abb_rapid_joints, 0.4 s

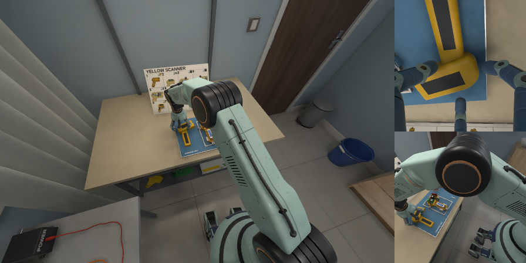R joints -23 51 68 -8 53 -33, 570 233 853, 3 -5 -100, 50 86 -3, 70, tips 0 -43 146, 37 22 146, -37 22 146. Torso joints 273. Base. Camera 45 201 1512, 58 -8 -81, -13 -99 0
MoveAbsJ [-22.7,51.1,68.2,-7.7,53.1,-32.7], vmax, fine, tool0;
g_MoveTo 70.1;
Set_thumb [0.0,-43.3,146.0];
Set_index [36.8,21.7,146.3];
Set_middle [-36.9,22.1,146.2];
Set_torso [272.6];
Set_base [0.0,0.0,0.0];

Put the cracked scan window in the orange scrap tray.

MoveAbsJ [-22.8,49.8,68.1,-7.5,54.6,-32.9], vmax, fine, tool0;
g_MoveTo 71.2;
Set_thumb [0.0,-43.4,146.6];
Set_index [37.5,21.9,146.3];
Set_middle [-37.4,22.2,146.2];
Set_base [-0.1,0.0,0.0];
